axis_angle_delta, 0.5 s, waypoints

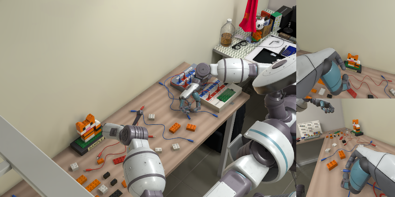R 608 -125 26, -55 34 -76, 52 85 1, 7, tips 24 39 134, 26 78 135, 9 54 92. L 637 399 277, 29 -50 -81, -87 -50 0, 6, tips 24 -39 134, 26 -77 136, 8 -54 93. Camera -244 1157 1560, 50 -54 -68, -74 -67 -1

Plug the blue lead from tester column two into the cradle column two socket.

right position: 0.1 1.7 -1.4; rotation: 0.02 -0.02 1.00 4.0; gripper: 0.7; thumb: 0.0 0.0 0.0; index: 0.0 0.0 0.0; middle: 0.0 0.0 0.0
left position: 0.0 0.0 0.0; rotation: 0.88 -0.24 -0.42 0.1; gripper: 0.6; thumb: 0.0 0.1 0.0; index: 0.0 0.0 0.0; middle: 0.0 0.0 0.0
